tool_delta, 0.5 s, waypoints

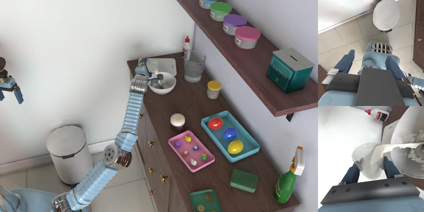R -52 871 1219, 14 18 98, 33 92 -21, 67. L -722 966 1067, 0 100 0, 98 0 -20, 94. Camera 1804, 1 69 73, 100 -1 0

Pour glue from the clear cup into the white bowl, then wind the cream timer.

R500500500501500501492 L500500500500500500500
